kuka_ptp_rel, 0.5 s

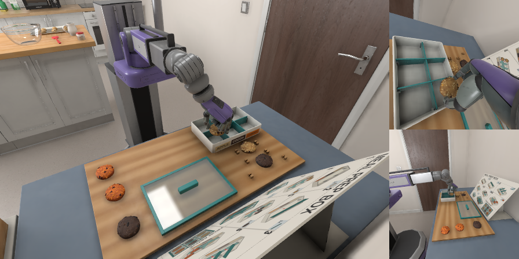R joints 11 96 144 25 -77 -48, 716 -47 86, -12 -1 -99, 80 59 -10, 26, tips 16 15 122, 15 79 123, 7 33 75, -8 30 68, -17 31 61. Torso joints 612. Base. Camera 1093 -429 511, -62 47 -63, 60 80 0

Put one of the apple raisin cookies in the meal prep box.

PTP_REL {A1 -0.19, A2 -0.27, A3 -3.6, A4 -0.71, A5 0.91, A6 -0.66}
GRIP(11.2)
